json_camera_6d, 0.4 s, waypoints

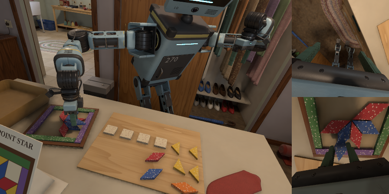R -327 106 746, -11 85 52, -24 -53 81, 34. L 495 -189 882, -11 84 52, -85 19 -49, 110. Base. Camera 1362, 11 -84 -53
{"right": {"position": [-0.327, 0.106, 0.746], "rotation": [-0.965, 0.033, -0.259, -0.236, -0.532, 0.813], "gripper": 0.034}, "left": {"position": [0.495, -0.189, 0.882], "rotation": [0.517, 0.500, -0.695, -0.849, 0.192, -0.493], "gripper": 0.110}, "base": [0.000, 0.000, 0.000]}

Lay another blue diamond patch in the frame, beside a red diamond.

{"right": {"position": [-0.423, 0.083, 0.777], "rotation": [-0.993, -0.072, -0.089, -0.038, -0.530, 0.847], "gripper": 0.033}, "left": {"position": [0.495, -0.189, 0.882], "rotation": [0.517, 0.500, -0.695, -0.849, 0.192, -0.492], "gripper": 0.110}, "base": [0.000, 0.000, 0.000]}
